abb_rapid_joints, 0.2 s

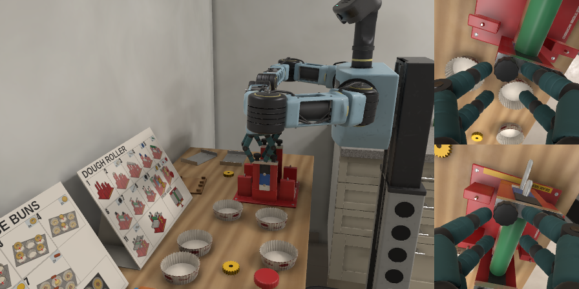R joints 94 34 -92 121 93 -88 -111, 361 -62 180, 0 0 -100, -95 -30 0, 30, tips 18 -23 131, 19 24 132, -19 23 131, -19 -23 131. L joints 93 44 -92 127 92 -89 100, 359 110 180, 0 0 -100, -95 -30 0, 29, tips 19 22 131, 19 -23 131, -19 -23 131, -19 23 131. Torso joints 706. Base. Camera 159 1257 612, 27 -91 -32, -96 -28 -2
T_ROB_R: MoveAbsJ [93.9,33.7,-92.3,120.7,92.6,-88.2,-110.6], vmax, fine, tool0;
T_ROB_R: g_MoveTo 30.5;
T_ROB_R: Set_thumb [18.0,-23.0,131.1];
T_ROB_R: Set_index [18.6,23.7,131.5];
T_ROB_R: Set_middle [-18.6,22.8,131.0];
T_ROB_R: Set_ring [-18.6,-22.6,130.9];
T_ROB_L: MoveAbsJ [93.3,44.3,-91.9,126.6,91.8,-88.8,99.7], vmax, fine, tool0;
T_ROB_L: g_MoveTo 29.2;
T_ROB_L: Set_thumb [18.6,22.4,130.8];
T_ROB_L: Set_index [18.6,-23.0,131.3];
T_ROB_L: Set_middle [-18.6,-22.7,131.2];
T_ROB_L: Set_ring [-18.6,22.9,131.4];
Set_torso [706.3];
Set_base [0.0,0.0,0.0];

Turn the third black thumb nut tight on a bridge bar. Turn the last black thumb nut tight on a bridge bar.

T_ROB_R: MoveAbsJ [93.9,33.8,-92.1,121.1,92.7,-88.4,-116.8], vmax, fine, tool0;
T_ROB_R: g_MoveTo 30.9;
T_ROB_R: Set_thumb [18.0,-22.4,131.1];
T_ROB_R: Set_index [18.6,24.4,131.5];
T_ROB_R: Set_middle [-18.6,22.1,130.7];
T_ROB_R: Set_ring [-18.6,-22.1,131.2];
T_ROB_L: MoveAbsJ [93.6,44.2,-92.2,126.9,92.0,-88.6,106.5], vmax, fine, tool0;
T_ROB_L: g_MoveTo 28.8;
T_ROB_L: Set_thumb [18.6,22.6,130.8];
T_ROB_L: Set_index [18.6,-22.9,131.4];
T_ROB_L: Set_middle [-18.6,-22.8,131.1];
T_ROB_L: Set_ring [-18.6,23.0,131.3];
